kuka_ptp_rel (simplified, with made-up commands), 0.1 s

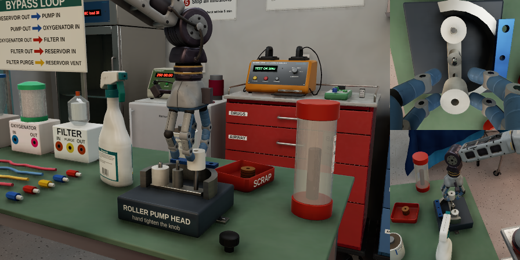R joints 33 9 111 0 60 -34, 656 -249 145, 0 0 -100, 100 0 0, 32, tips 18 -24 147, 18 24 146, -18 25 146, -18 -26 147. Torso joints 416. Base. Camera -42 -624 352, 87 45 -20, 46 -89 0

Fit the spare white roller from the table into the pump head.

PTP_REL {A1 -0.07, A2 0.06, A3 0.20, A4 -0.01, A5 -0.26, A6 0.07}
GRIP(32.9)
SET_ring({ring_x 0.0, ring_y 0.9, ring_z 0.2})
